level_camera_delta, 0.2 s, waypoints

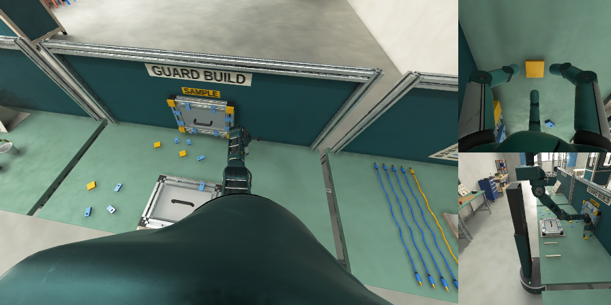R 76 793 515, -1 100 -1, -58 -2 -81, 58, tips 0 -38 152, 33 19 152, -32 19 152. Base. Camera 842, 0 85 53, 100 0 0

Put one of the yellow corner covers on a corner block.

R499502500501500499501t500500500i500500500m499501500 B500500500
